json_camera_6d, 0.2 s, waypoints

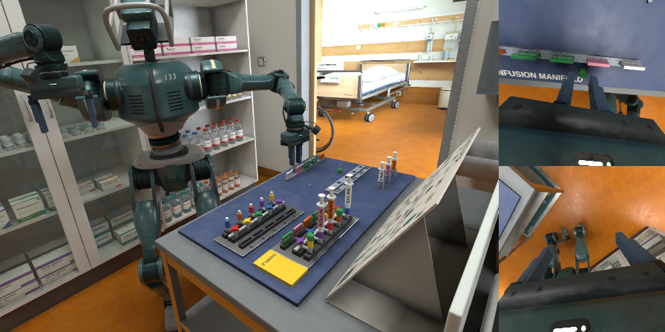R -471 -107 769, 7 93 37, -97 15 -19, 110. L 176 -18 1125, 7 93 37, -77 28 -57, 25. Base. Camera 465, -7 -93 -37
{"right": {"position": [-0.471, -0.107, 0.769], "rotation": [0.232, 0.346, -0.909, -0.970, 0.150, -0.191], "gripper": 0.110}, "left": {"position": [0.176, -0.018, 1.125], "rotation": [0.633, 0.248, -0.733, -0.771, 0.283, -0.570], "gripper": 0.025}, "base": [0.000, 0.000, 0.000]}

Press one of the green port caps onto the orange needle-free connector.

{"right": {"position": [-0.471, -0.107, 0.769], "rotation": [0.232, 0.346, -0.909, -0.970, 0.150, -0.190], "gripper": 0.110}, "left": {"position": [0.176, -0.018, 1.125], "rotation": [0.632, 0.249, -0.734, -0.772, 0.283, -0.569], "gripper": 0.025}, "base": [0.000, 0.000, 0.000]}
